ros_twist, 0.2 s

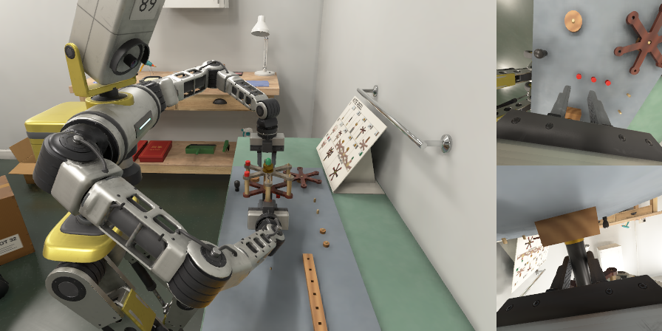R 411 116 844, 0 99 -14, -100 0 0, 29. L 411 272 889, 0 0 -100, 100 0 0, 33. Base. Camera 383 -717 1386, -3 90 -44, 100 3 0

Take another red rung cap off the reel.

right_twist: {linear: {x: 0.000, y: 0.000, z: 0.000}, angular: {x: 0.00, y: 0.00, z: 0.00}}
right_gripper: {position: 0.000}
left_twist: {linear: {x: -0.017, y: -0.028, z: 0.225}, angular: {x: 0.00, y: 0.00, z: 0.00}}
left_gripper: {position: 0.033}
cmd_vel: {linear: {x: 0.000, y: 0.000}, angular: {z: 0.00}}
